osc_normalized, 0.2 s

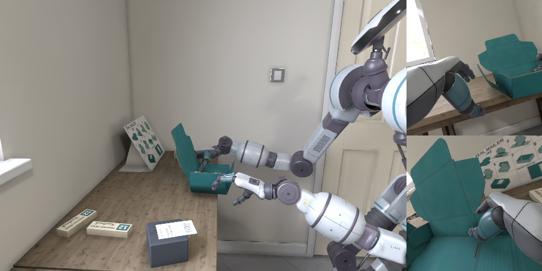R 777 -378 812, 24 83 -50, 97 -20 12, 7, tips 22 41 154, 30 67 155, 6 70 154. L 661 -15 838, 61 -43 -66, -73 2 -69, 90, tips 21 -3 153, 30 -113 154, 6 -113 155. Base. Camera 794 1027 1333, -3 -97 -24, -100 3 1

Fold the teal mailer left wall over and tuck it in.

[-0.001, -0.001, -0.004, 0.000, 0.000, 0.000, 0.91, 0.000, 0.000, 0.000, 0.000, 0.000, 0.000, 0.000, -0.018, 0.000, 0.000, 0.000, 0.000, 0.000, 0.000, 0.000, -0.50, 0.000, 0.000, 0.000, 0.000, 0.000, 0.000, 0.000, 0.000, 0.000, 0.000, 0.000, 0.000]
